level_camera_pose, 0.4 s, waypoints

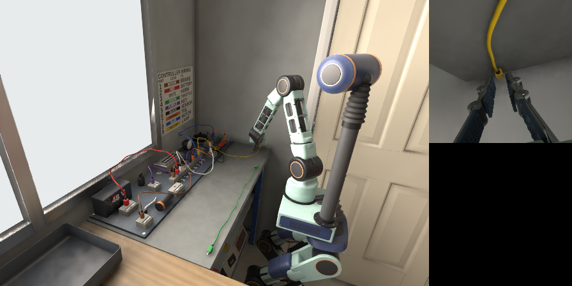R 320 647 1459, 26 57 78, -95 0 32, 22. Base. Camera 678, 1 40 91, 100 -3 0
R580662615526557578405500532022 B500500500

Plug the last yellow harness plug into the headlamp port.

R580662615526557578405500532000
